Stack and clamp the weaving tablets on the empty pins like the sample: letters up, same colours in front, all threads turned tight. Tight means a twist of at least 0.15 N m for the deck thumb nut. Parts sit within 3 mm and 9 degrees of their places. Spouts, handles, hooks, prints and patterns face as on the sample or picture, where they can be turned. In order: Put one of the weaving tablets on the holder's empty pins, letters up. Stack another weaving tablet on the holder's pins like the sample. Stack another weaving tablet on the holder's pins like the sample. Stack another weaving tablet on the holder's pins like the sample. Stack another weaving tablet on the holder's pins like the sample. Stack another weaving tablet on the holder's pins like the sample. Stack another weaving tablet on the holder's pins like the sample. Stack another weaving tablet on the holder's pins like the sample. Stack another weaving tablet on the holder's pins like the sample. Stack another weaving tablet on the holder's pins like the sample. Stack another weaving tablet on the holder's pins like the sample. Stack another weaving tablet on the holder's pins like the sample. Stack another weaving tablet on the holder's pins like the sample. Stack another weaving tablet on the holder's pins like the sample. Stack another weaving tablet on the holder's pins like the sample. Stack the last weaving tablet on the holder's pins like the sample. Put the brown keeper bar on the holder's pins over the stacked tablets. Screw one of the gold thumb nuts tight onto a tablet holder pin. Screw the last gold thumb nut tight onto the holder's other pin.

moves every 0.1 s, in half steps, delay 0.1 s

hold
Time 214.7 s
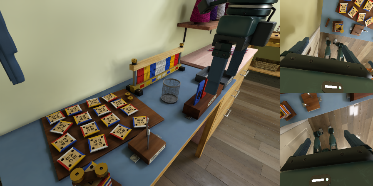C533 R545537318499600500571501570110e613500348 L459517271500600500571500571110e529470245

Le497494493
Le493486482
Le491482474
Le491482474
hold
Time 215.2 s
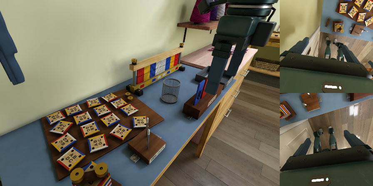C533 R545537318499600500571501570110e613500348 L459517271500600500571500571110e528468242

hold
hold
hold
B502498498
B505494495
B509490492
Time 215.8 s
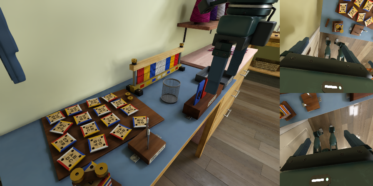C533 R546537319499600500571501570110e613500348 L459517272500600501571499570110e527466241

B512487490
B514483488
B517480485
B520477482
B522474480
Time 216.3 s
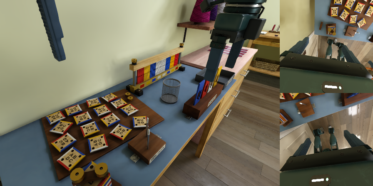C533 R551537333499600500575501567110e619500358 L462517290500600500574500567110e529466254

B524472478
B526470476
B528467474
B529465473
B530464472
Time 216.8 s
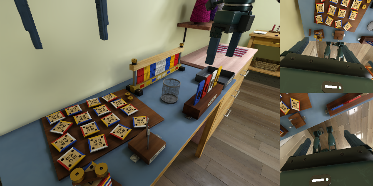C533 R563537359499600500580501559110e633500376 L471517324500600500580500560110e533466281

B532462471
B533462471
B533461470
B532461470
B532462470
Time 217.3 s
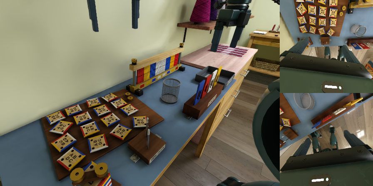C533 R582537389499600500587501550110e653500398 L486517366500600500586500550110e543466315

B532462471
B531463472
B530464472
B528467474
B527468475
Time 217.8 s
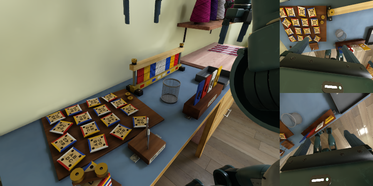C533 R603537416499600500592501540110e675500418 L505517403500600500591500540110e557467347

B526470477
B523473479
B521475481
B518479483
B516482486
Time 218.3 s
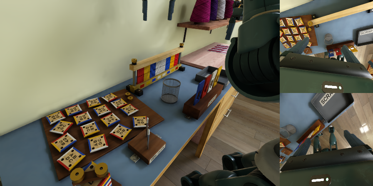C533 R621537435499600500595501532110e693500431 L522517430500600500594500533110e570467371

B513485489
B510488491
B507492493
B504496496
hold
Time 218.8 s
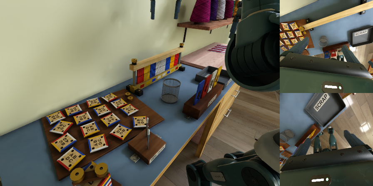C533 R629537443499600500596501529110e703500437 L531517442500600500596500529110e577466382

hold
hold
hold
hold
L490518478500496500460e518502502
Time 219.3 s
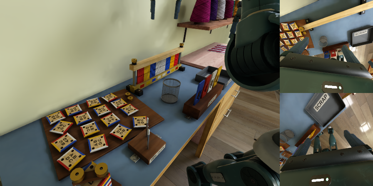C533 R629537443499600500596501529110e703500437 L531517442500600500596500529110e577466383

L479536453500490500460e534506503
L472546437500486500460e535506501
L465554428500484500464e524500494
L464558424500482500500e510494490
L463560421500482500500e500492490
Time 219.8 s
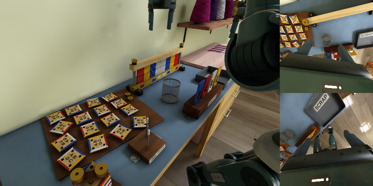C533 R629537443499600500596501529110e703500437 L524529427501600501592499540079e583467383

L463560421498482502500e493492493
L465560422498482502500
L465560422500482500500
L465558422500482500500
L463560421498482500500
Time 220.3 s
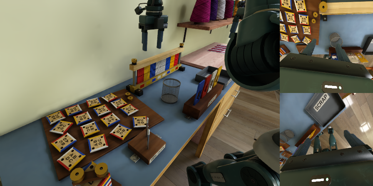C533 R629537443499600500596501529110e703500437 L514546405500600501583499556065e580465381

L464558424498484500500e454496497
L465560422500482502500e451502502
L465560422500482502500e450512515
L463560421500482500500e439514510
L462558423500482500500e427510496
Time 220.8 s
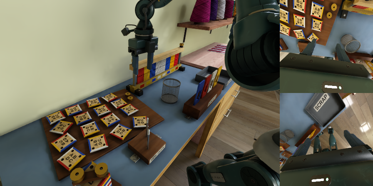C533 R629537443499600500596501529110e703500437 L504562384500600501573499569065e568466382

L463558421500482502500e421508488
L465558422498484502500e418512484
L464560424498482500500
L464560424500482500500
L465560422500482502500
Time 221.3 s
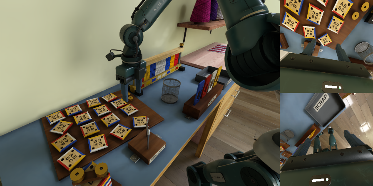C533 R629537443499600500596501529110e703500437 L493579362501600500560499580065e545469378

L464558424500484502500
L468550435500486500500
L477536451500488500500e448520463
L487520473
L496506491500498502500
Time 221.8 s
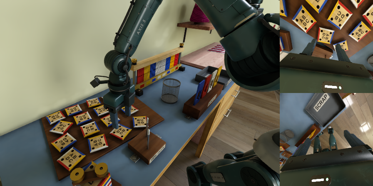C533 R629537443499600500596501529110e703500437 L485592345500600501548499587065e524476368

L498500500
L500500500
hold
hold
L498504502
L495512503
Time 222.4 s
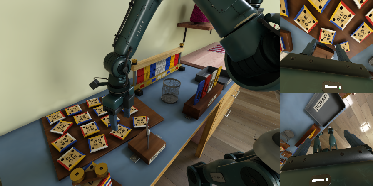C533 R629537443499600500596501529110e703500437 L485593344500600501548500588065e523477366

L495524503
L495534503
L498536502
L498532502
L500528500
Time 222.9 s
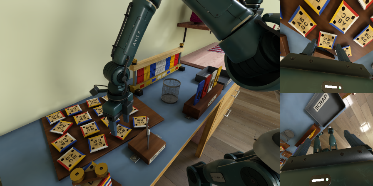C533 R629537443499600500596501529110e703500437 L484600345500600500548500588065e518481365

L500524500
L500516500
L500510500
hold
hold
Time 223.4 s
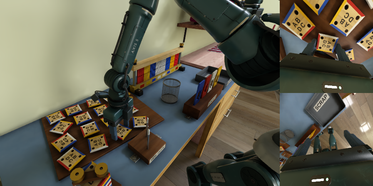C533 R629537443499600500596501529110e703500437 L484605345500600500548500588065e515485364

hold
L500500500500500500487
hold
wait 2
L500486500
L502462498500496500500
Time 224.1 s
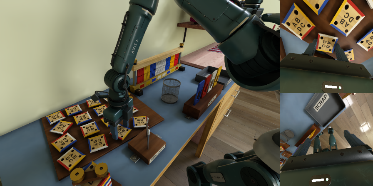C533 R629537443499600500596501529110e703500437 L484605345500600500548500588058e514485364

L510440490500480500490e538464514
L522426474500456500500e547460518
L528420461500436500500e552462525
L531420455500426500500e552470527
L534426454498424498500e546480527
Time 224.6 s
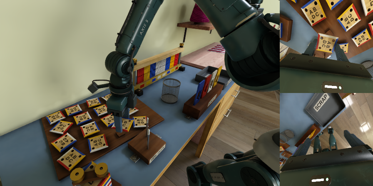C533 R629537443499600500596501529110e703500437 L488589340499600501520500598058e525476368

L534440454500424498500
L534460454500424500500
L534482454498424500500
L531498457498432498500e489512504
L525508466500446500500
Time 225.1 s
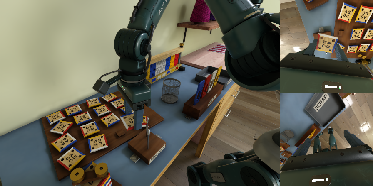C533 R629537443499600500596501529110e703500437 L497575327500600500449500586058e532474374

L516510479500464500500
L508506489500484500500
hold
hold
hold
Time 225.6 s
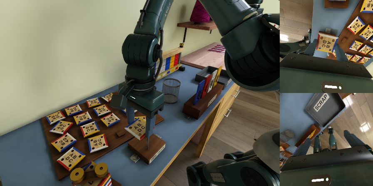C533 R629537443499600500596501529110e703500437 L501576322500600501426499567058e530475373

L511502516
L524504535
L530506543
L529508538
L517508526
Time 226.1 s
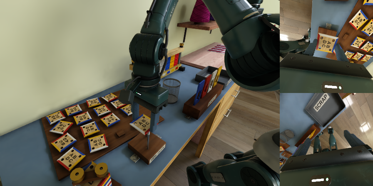C533 R629537443499600500596501529110e703500437 L505577328500600500426499568058e535475378

L507508514
L503510505
L502514500
L500518500
L500522500
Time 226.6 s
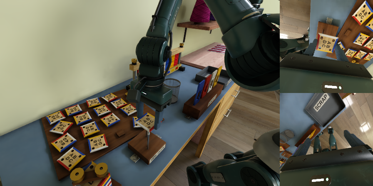C533 R629537443499600500596501529110e703500437 L508580332500600501426499568058e536475380

L500526500e480504488
L500532500e474504485
L500546500e463512480
L500558500e454520475
L500564500e449526471
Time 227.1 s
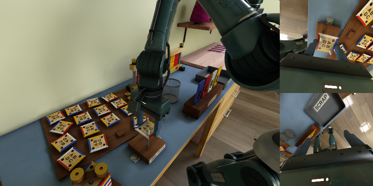C533 R629537443499600500596501529110e703500437 L508589332500600500426500568058e529478376

L500560500e451528472
L500540500e469520482
L500518500e485508491
hold
hold
